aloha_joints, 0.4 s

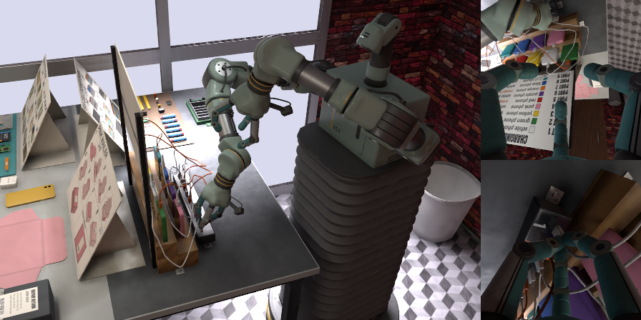R joints 102 14 -125 100 88 -70 125, 565 -66 69, 41 -6 -91, 90 -15 42, 0, tips 0 -2 145, 9 6 148, -9 6 148. L joints 127 24 -94 78 -94 103 116, 537 62 460, 25 -28 -93, 2 96 -29, 62, tips 0 39 141, 34 -19 141, -34 -19 141. Torso joints 371. Base. Camera 1034 944 1116, -41 -70 -59, -87 49 3
[2.220, 0.416, -1.637, 1.369, -1.642, 1.802, 2.033, 0.43, 0.000, 0.039, 0.141, 0.034, -0.019, 0.141, -0.034, -0.019, 0.141, 1.776, 0.240, -2.174, 1.744, 1.531, -1.230, 2.178, 0.00, 0.000, -0.002, 0.145, 0.009, 0.006, 0.148, -0.009, 0.006, 0.148, 0.371, 0.000, 0.000, 0.000]

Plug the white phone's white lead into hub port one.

[2.223, 0.418, -1.635, 1.375, -1.642, 1.803, 2.038, 0.44, 0.000, 0.039, 0.141, 0.034, -0.019, 0.141, -0.034, -0.019, 0.141, 1.783, 0.244, -2.174, 1.753, 1.550, -1.229, 2.172, 0.23, 0.000, -0.024, 0.147, 0.022, 0.013, 0.147, -0.022, 0.013, 0.147, 0.371, 0.000, 0.000, 0.000]
